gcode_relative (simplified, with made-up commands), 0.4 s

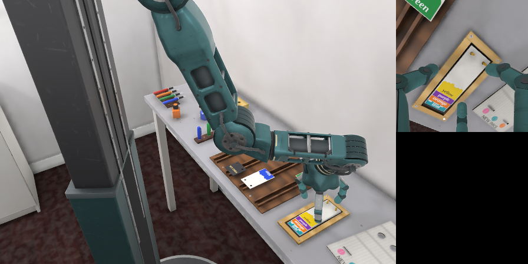R 445 21 41, 14 1 -99, 63 -77 8, 84, tips 0 -50 153, 44 25 153, -44 25 153. Base. Camera 151 -603 752, -5 81 -58, 100 2 -5

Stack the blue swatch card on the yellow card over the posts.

G91 G1 X-32.1 Y28.3 Z18.6 A-8.5 B-13.2 C27.6 S84.6
